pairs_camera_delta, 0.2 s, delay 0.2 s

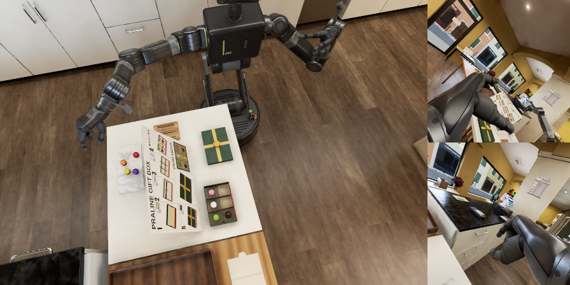R -435 8 857, -22 81 54, -65 30 -70, 18, tips 15 24 125, 15 70 126, 6 44 74, -10 40 66, -21 39 59. L 382 -400 961, -96 24 -14, -27 -72 64, 96, tips 15 12 123, 21 -106 124, 4 -106 125, -13 -107 122, -28 -104 102. Base. Camera 1940, -4 -43 -90

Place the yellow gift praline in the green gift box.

R: position x=-3 y=+4 z=+2 rotation rx=+0.3 ry=+0.1 rz=+0.2 grip=+1 thumb thumb_x=+0 thumb_y=+0 thumb_z=+0 index index_x=+0 index_y=+0 index_z=+0 middle middle_x=+0 middle_y=+0 middle_z=+0 ring ring_x=+0 ring_y=+0 ring_z=+0 little little_x=-1 little_y=+0 little_z=-1 | L: position x=-3 y=+3 z=-1 rotation rx=+0.1 ry=+0.2 rz=+0.0 | base forward=+1 left=-69 turn_left=+0.8
